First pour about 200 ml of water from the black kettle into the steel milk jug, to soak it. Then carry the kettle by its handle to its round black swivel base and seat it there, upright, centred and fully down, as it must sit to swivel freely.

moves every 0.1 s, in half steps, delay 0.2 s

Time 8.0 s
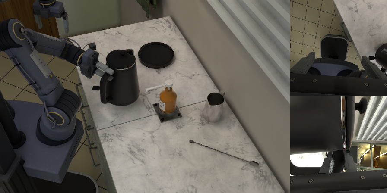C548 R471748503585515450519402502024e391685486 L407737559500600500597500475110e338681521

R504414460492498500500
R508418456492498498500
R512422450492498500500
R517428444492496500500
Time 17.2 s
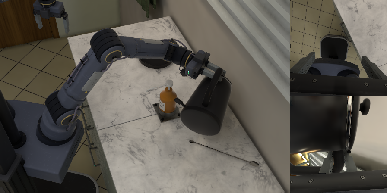C548 R576736490585508448553498585024e471691480 L407737559500600500597500475110e338681521

hold
hold
hold
hold
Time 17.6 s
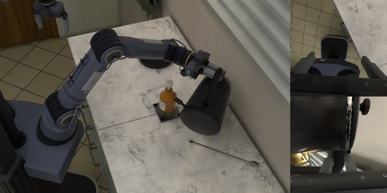C548 R576736490585508448553498585024e471691480 L407737559500600500597500475110e338681521

hold
R494494492498500500500
R490496484502500498500
R486500472510500496500
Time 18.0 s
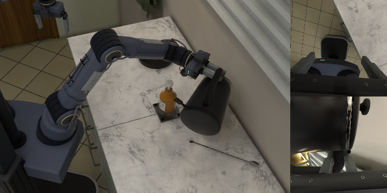C548 R576736489585508448553498585024e471691480 L407737559500600500597500475110e338681521

R482502464516500492500
R478506456522502490500
R476506454524502490500
R478506456522500490500
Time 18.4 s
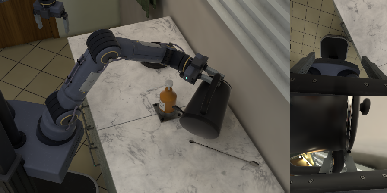C548 R573738484586510449552482584024e469689477 L407737559500600500597500475110e338681521

R476506454524502490500
R476504454524502490500
R476502450526502490500
R474496448526500488500
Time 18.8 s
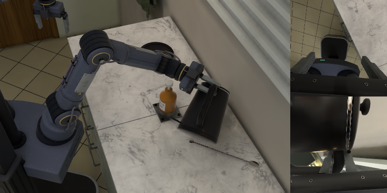C548 R569740476587512451549461578024e464686472 L407737559500600500597500475110e338681521

R474490450526500488500
R478476464524500490500
R484460486520500492500
R492440514514498496500
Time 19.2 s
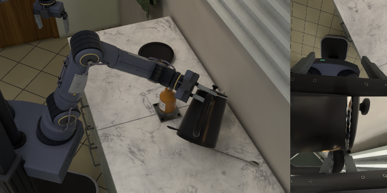C548 R564741464588515455544438565024e456683468 L407737559500600500597500475110e338681521

R498426536512494496500
R500418548510492496500
R500420550510492496500
R499420554510492496500
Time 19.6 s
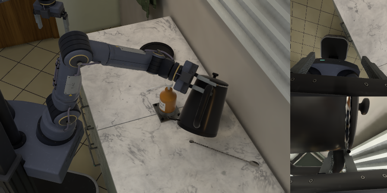C548 R563729469590517459540429558024e449681464 L407737559500600500597500475110e338681521

R497424560510492496500
R493432564510492496500
R491438570512492496500
R485452574514490496500
